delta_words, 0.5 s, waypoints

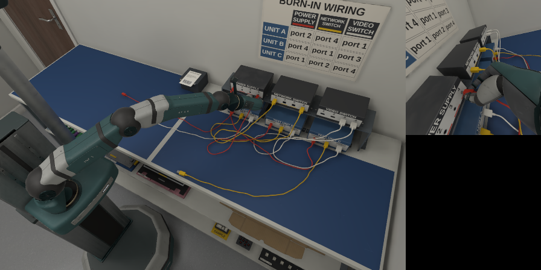R 162 799 819, 28 51 81, 86 23 -45, 1, tips 16 35 124, 16 57 126, 7 45 63. Base. Camera 1819, -8 78 62, 100 10 0

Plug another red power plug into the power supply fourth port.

R down 1 away 6 tipaway 0 close 1t504528488i506470484m500500500 B500500500
